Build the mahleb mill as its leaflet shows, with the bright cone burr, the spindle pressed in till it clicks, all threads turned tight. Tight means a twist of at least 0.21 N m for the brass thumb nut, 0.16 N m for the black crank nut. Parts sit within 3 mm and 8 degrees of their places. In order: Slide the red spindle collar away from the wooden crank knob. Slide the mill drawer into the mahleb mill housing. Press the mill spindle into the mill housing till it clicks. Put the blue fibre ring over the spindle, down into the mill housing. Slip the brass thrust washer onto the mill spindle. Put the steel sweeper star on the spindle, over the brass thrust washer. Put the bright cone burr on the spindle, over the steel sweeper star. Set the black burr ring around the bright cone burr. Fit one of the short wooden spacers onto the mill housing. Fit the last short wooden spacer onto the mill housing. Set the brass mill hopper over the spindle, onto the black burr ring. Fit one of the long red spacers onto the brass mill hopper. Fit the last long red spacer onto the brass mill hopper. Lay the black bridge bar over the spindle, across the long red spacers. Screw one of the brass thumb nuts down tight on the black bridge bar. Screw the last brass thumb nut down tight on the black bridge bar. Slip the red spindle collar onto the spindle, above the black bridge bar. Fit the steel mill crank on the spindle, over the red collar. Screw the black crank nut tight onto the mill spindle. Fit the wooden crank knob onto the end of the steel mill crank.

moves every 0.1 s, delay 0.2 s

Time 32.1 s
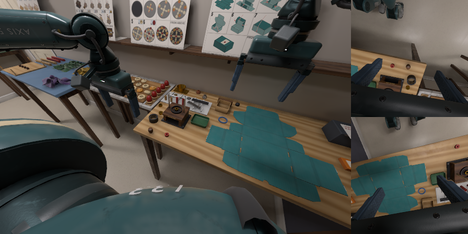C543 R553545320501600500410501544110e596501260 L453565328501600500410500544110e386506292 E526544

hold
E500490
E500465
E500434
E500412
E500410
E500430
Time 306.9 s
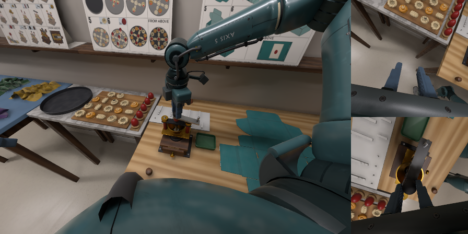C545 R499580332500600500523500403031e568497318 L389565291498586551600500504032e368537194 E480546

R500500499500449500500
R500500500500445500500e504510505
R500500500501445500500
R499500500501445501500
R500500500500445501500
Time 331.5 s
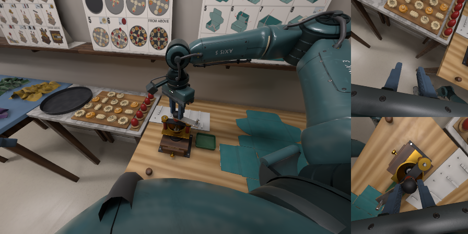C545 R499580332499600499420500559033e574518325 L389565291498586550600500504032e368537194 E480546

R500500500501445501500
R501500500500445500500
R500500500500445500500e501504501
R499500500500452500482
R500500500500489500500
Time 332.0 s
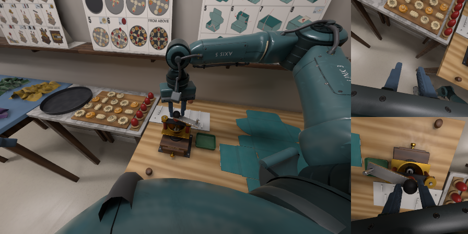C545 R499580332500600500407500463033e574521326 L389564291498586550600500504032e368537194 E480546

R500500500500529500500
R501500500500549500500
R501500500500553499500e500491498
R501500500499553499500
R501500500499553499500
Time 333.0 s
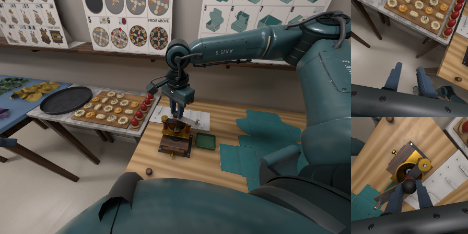C545 R499580332499600500446500584027e574516325 L389564291498586550600500504032e368537194 E480546

R501500500499553499500
R501500500499553499500
R501500500499553499500e498492498
R501500500499553499500
R500500500499554500500
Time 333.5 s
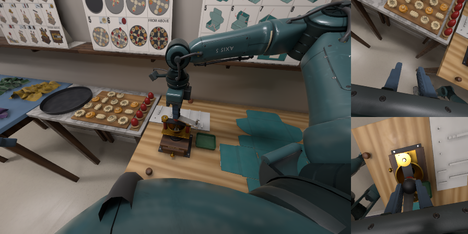C545 R499580332500600500538500593028e573513324 L389564291498586550600500504032e368537194 E480546

R500500500499554500500e498491497
R500500501500554500500
R500500500500555499500
R501500500499554500500
R501500500499554500500e497489496
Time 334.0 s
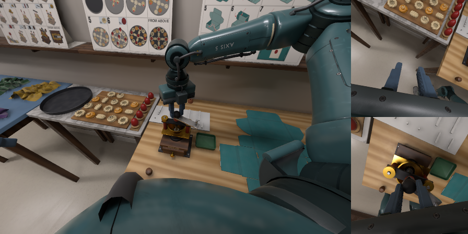C545 R499580332500600500598500521028e572508323 L389564291498586551600500504032e368537194 E480546

R501500500500551500500
R501500500500533499500
hold
R501500500500503500500
hold
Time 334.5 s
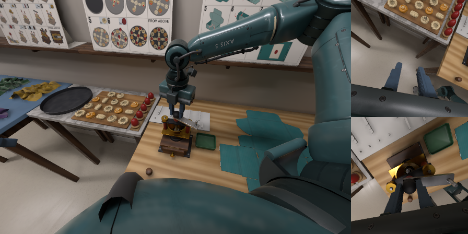C545 R499580332500600500590500456027e571505321 L389565291498586550600500504032e368537194 E480546

hold
R501500500500501500510 L508505501500504500508
R501498500 L516510501500508500500
R500488500 L525516501500512500500
R501479501501498500500 L531520502500516500500
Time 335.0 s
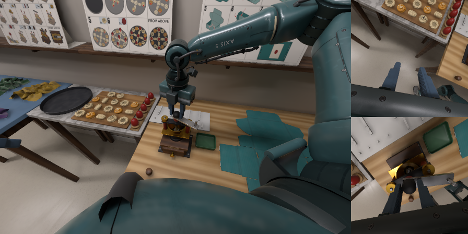C545 R499580332500600499589500454037e571505321 L393567291501586551600500499040e367537194 E480546

R508480503503493499500 L534523502500518500500
R517487505505488499500 L535523502500518500500
R523493507507485499500 L536523501500518500500
R524496508508485499500 L535523501500518500500
R523496507508485499500 L535523501500518500500
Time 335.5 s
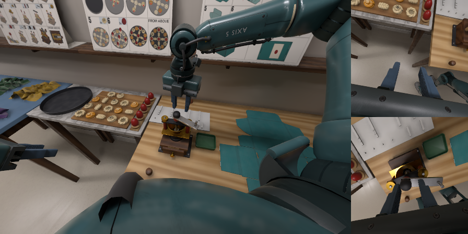C545 R505572334500600506595502468037e578503318 L410578292516586548595501468040e366541200 E480546

R522496507508484499500 L535523501500518500500e498515522
R523496508508484499500 L535523501500518499500e500516524
R523497508508484500500 L534522501500518499500e501516525
R522497507508484500500 L534523501500518500500
R522496507507484499500 L534523501500518500500
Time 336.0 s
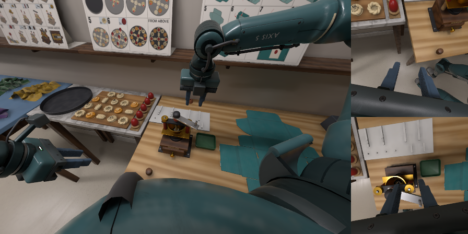C545 R517570338497598521600504498037e592507311 L429591293531586540579500438040e365550212 E480546

R522496507507484499500 L534523500500518500500
R522496507508485500500 L533523501500518500500
R522497507508485500500e528519479 L533523501500518500500
R522496507508484500500e527521477 L534523500500518500500
R522496507508484501500 L532522500500517500500
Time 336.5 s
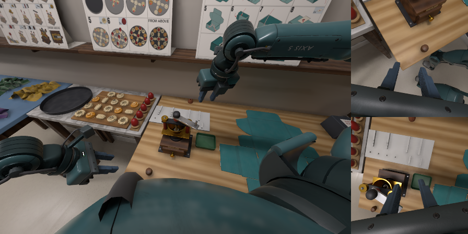C545 R529568341489594533596501527037e607516302 L448604293542587527553500416040e369562228 E480546

R522496507507484502500 L529520500500515500500
R521496507506485503500 L523515500500512500500
R519496506506486503500 L516511500500508500500
R515497504505489502500 L508506500500504500500
R510498503504492502500
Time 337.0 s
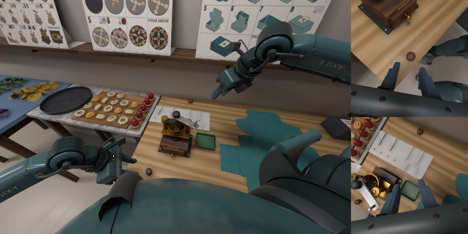C545 R540566345475588539584500554037e619532289 L462613293547587515531500405040e376571239 E480546

hold
R501500501
R500500500
hold
L500501500
L504509502
